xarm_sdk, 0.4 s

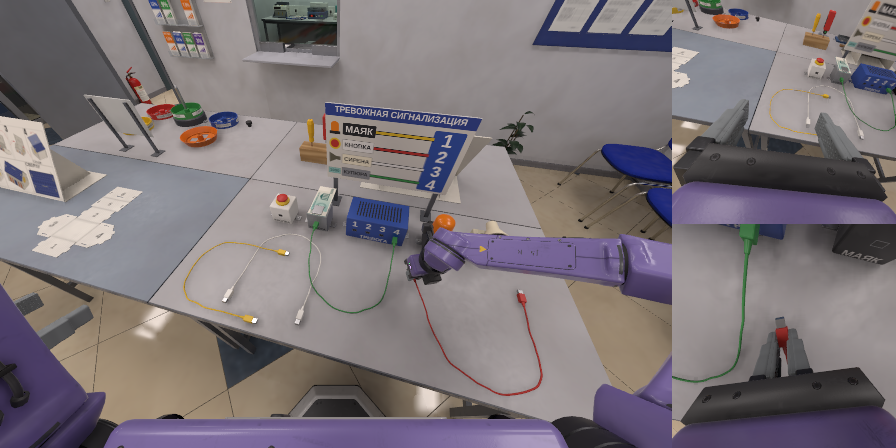R 448 -227 869, 24 4 -97, 15 -99 0, 15. L 267 471 1081, 89 -18 -43, -20 -98 -1, 94. Base. Head 0 49. Camera 128 -1 1458, 66 0 -75, 0 -100 0
right.set_servo_cartesian([447.7, -227.2, 868.8, -179.8, -14.0, 8.7])
right.set_gripper_position(133)
left.set_servo_cartesian([267.4, 471.0, 1080.9, -178.5, -64.8, -12.8])
left.set_gripper_position(850)
base.move(0.0, 0.0, 0.0)
head.move(0.0, 48.7)

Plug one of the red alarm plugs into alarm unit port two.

right.set_servo_cartesian([466.1, -147.3, 920.0, -179.9, -14.0, -2.6])
right.set_gripper_position(0)
left.set_servo_cartesian([267.5, 471.6, 1080.6, -178.6, -64.8, -12.8])
head.move(0.1, 48.7)
